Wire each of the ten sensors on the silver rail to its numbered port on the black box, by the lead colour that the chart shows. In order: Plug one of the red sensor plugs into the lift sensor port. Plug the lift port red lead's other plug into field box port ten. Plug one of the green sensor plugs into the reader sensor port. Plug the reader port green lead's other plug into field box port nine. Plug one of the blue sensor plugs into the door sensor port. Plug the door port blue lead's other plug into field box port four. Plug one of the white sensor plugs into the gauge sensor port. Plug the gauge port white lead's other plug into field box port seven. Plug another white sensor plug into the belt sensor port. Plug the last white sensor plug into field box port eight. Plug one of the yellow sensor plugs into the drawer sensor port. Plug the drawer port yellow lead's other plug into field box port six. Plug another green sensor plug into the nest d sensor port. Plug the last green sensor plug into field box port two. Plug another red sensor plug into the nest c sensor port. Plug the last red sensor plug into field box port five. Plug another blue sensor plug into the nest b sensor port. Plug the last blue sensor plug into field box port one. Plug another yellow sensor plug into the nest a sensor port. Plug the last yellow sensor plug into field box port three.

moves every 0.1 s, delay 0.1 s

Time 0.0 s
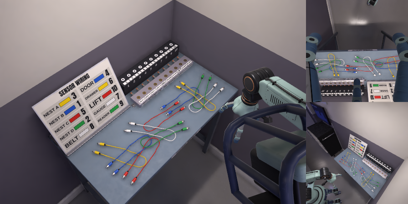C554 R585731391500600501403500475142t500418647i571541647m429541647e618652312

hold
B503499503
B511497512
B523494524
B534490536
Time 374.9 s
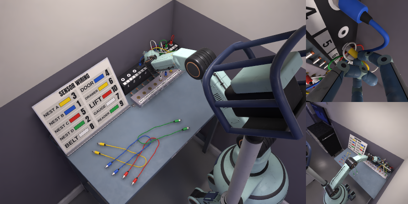C554 R497785542493553585494415552016t500528603i508506644m492505644e548699439

R500513500i486489490m511492493
R500514500i486490490m511492493
R500515500
R500516499
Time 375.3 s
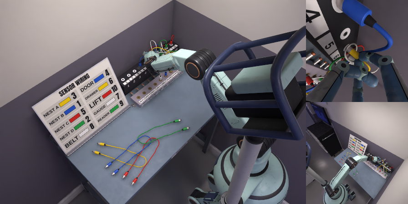C554 R496786542493552585494415552019t500528601i507509645m491509645e548700440

R500517500
hold
R501515501
hold
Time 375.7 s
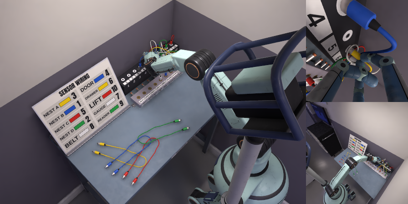C554 R496787542493552585494414551022t500528601i507513645m491512645e547700440

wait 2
R500514501
R500511502
R500506502
R500501503
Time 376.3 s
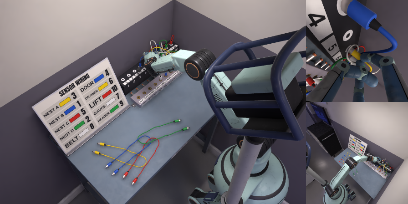C554 R497787542493552585494415552022t500528601i507512645m491512645e547700440

R500497503
R500497502
R500499501
Rt500500502m512496494
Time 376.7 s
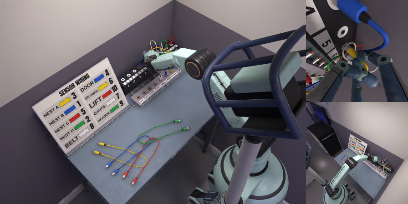C554 R496785543493553584493415553014t500528601i507504644m491503644e548699439

R500501500i485494490m512498494
Rt500500499
Ri485494489
Ri485493489
R500499500
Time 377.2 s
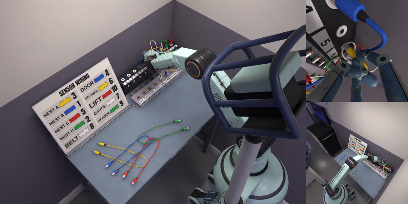C554 R496784543494553584494415553014t500528601i507502643m491502644e548699439

R501496500
R501494500
R500494500
hold
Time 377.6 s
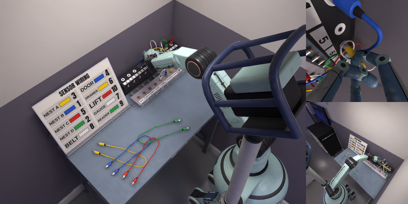C554 R497783543494554584493416553012t500528600i506499642m492499643e549698439

R500498500
hold
hold
R500501499503500499500
R499501498506500498500
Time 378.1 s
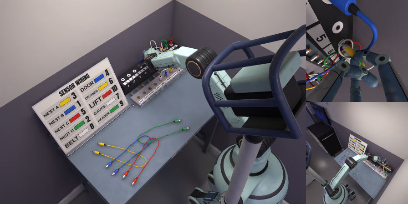C554 R497782543494554584493416553012t500528600i506499642m492499643e549697439

R499502498505500499500
R499503499
R500505500
R500506500
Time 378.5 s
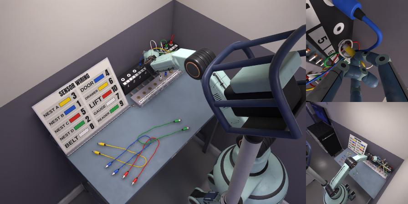C554 R496782542494548587492413548012t500528600i505500642m492499643e548698438

R500507499
R500507499
R500508500
R500509500
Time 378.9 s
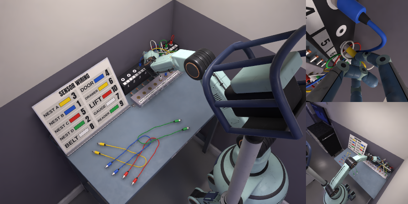C554 R496784542494548588492412547012t500528600i505502642m492501643e547699439

R500510499
R500511499
R500512500i487490490m512495494
R500513500
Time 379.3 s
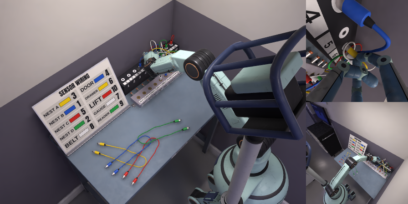C554 R496785541494548588493412547014t500528600i505505643m491504644e547700439

R500513500t500500501i488488489
R500513500t500500502i487489490m512495494
R500515501
R500516501
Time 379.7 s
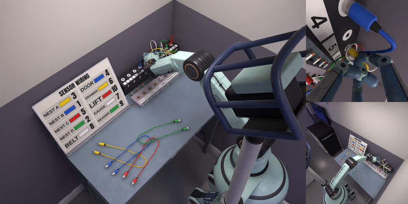C554 R496786541494547588493412547016t500528601i505508643m492506645e546701439

hold
hold
hold
hold
hold
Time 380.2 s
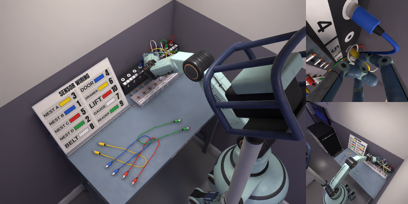C554 R496787540494546588493411546019t500528602i505510644m491510645e546701439

R501512503
R501509504
R501505504
R501500505
R501496505
R501496504
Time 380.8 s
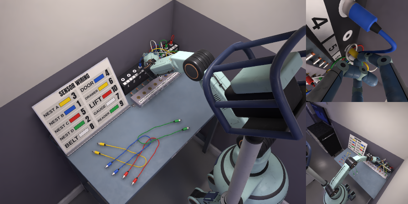C554 R496786541494547588493412547015t500528602i506505643m491505645e547700439

R500497502t500500499
R500498501t500500498i485495490m511501495
hold
Ri485495490m511503496
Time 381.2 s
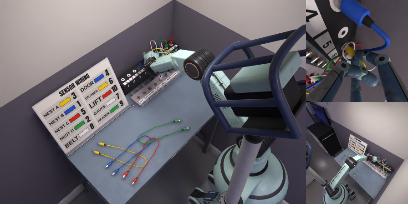C554 R496785542494548587492413548012t500528601i506499642m492499643e547700439

Ri485495489
Rt500500501i504503501m493504501
Rt500500502i509505501m492505500
Ri508505500m492505500
Ri510507502m491506501
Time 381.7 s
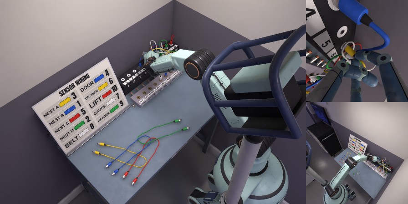C554 R496784542494548587492413548018t500528602i510502643m487502643e547699439

Ri506506503m496505502
Rt500500499i503504504m500504503
Rt500500498i500502503
Rm503501501
